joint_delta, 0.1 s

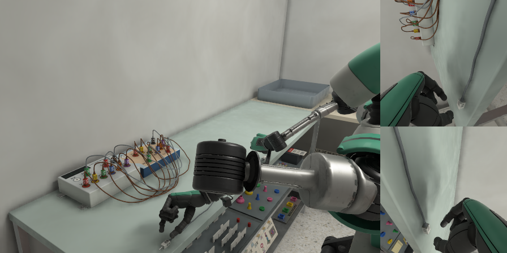R joints 110 62 -125 120 21 -92 53, 505 -383 845, -1 -82 -58, 100 -1 0, 11, tips 15 28 124, 15 65 125, 7 43 74, -10 40 66, -21 39 60. L joints 115 41 -131 117 36 -98 67, 508 292 844, -1 82 -58, -100 -1 -1, 11, tips 15 -28 124, 15 -65 125, 6 -44 75, -10 -40 67, -21 -39 60. Torso joints 194. Base. Camera 44 856 1419, 54 -77 -34, -82 -58 2

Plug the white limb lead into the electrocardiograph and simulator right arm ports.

R492493498494495499505501t500500500i500500500m500500499r500500500l500500500 L492496498494496501503499t500501500i500500500m500500500r500500500l500500500 B500500500
